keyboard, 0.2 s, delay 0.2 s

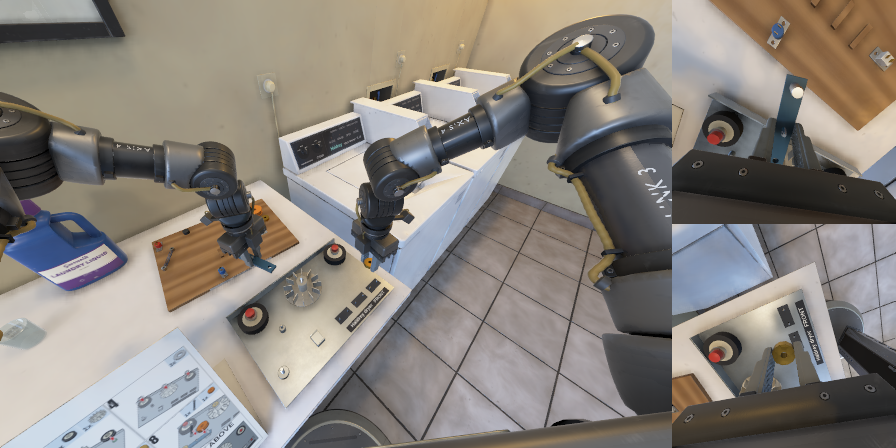R 89 482 356, 0 100 0, 59 0 -81, 27. L -230 500 383, 0 100 0, 44 0 90, 23. Base. Camera 613, 0 69 72, 100 0 0

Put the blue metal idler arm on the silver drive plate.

R> x6 L> d26 r5 s37 e20 x9
